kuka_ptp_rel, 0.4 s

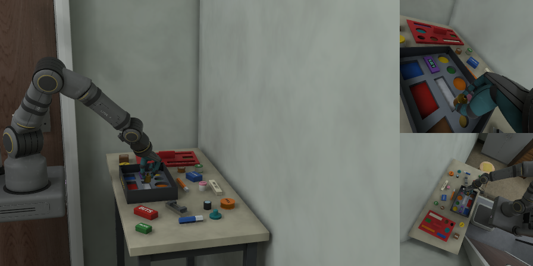R joints 58 28 53 120 7 22 -35, 460 19 69, -18 15 -97, 92 36 -12, 10, tips 13 23 104, 13 55 105, 5 37 53. Torso joints 510. Base. Camera 222 -1632 703, 24 93 -28, 97 -24 1

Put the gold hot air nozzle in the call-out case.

PTP_REL {A1 0.45, A2 4.44, A3 -3.16, A4 -2.49, A5 -2.05, A6 0.06, A7 -2.57}
GRIP(0.0)
